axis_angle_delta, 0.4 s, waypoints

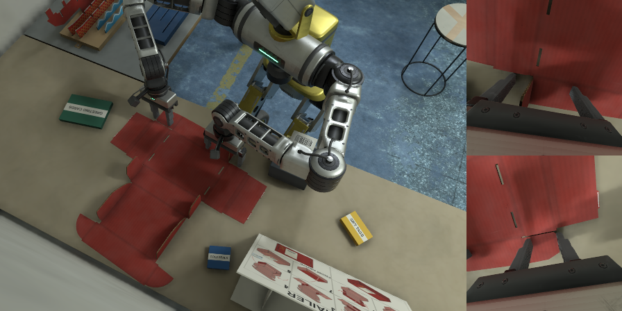R 416 -180 16, 16 11 -98, 18 -98 -8, 49. L 374 59 14, 9 0 -100, 18 -98 2, 109. Base. Camera 696 413 990, -31 -30 -90, -68 73 -1

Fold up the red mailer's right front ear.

right position: -0.1 0.7 1.7; rotation: 0.95 0.24 0.22 0.8; gripper: 4.7
left position: 0.0 0.1 -0.9; rotation: 0.96 0.26 0.04 2.1; gripper: 11.0
base: 0.0 0.0 0.0
